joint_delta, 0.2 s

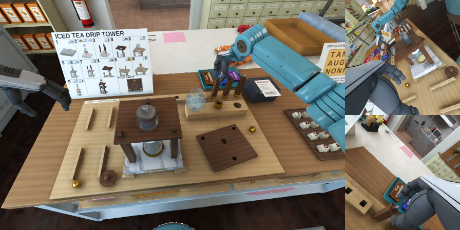R joints 76 33 -59 66 48 -66 29, 690 -267 910, -1 0 -100, 100 0 -1, 39, tips 15 20 124, 24 74 125, 6 74 125. L joints 80 69 -60 101 112 -77 -46, 469 304 1003, 0 0 -100, -26 96 0, 66, tips 15 -6 124, 24 -87 125, 6 -87 125. Torso joints 269. Base. Camera 159 -7 1318, 63 -6 -78, -10 -100 0

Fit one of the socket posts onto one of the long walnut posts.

R492500484493499525508501t500500500i500500500m500500500 L499500500500500500499499t500500500i500500500m500500500
